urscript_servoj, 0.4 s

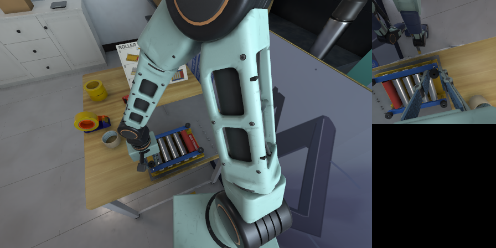R joints -21 27 32 133 -32 27 -121, 255 264 112, 1 1 -100, -35 94 0, 27. Torso joints 325. Camera -7 131 733, 59 -3 -80, -6 -100 0
servoj([-0.3592, 0.4647, 0.5652, 2.3263, -0.5659, 0.4686, -2.1073])
rq_move(206)
set_torso([0.325])

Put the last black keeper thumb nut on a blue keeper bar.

servoj([-0.4093, 0.4881, 0.5281, 2.3306, -0.5765, 0.4395, -2.1146])
rq_move(214)
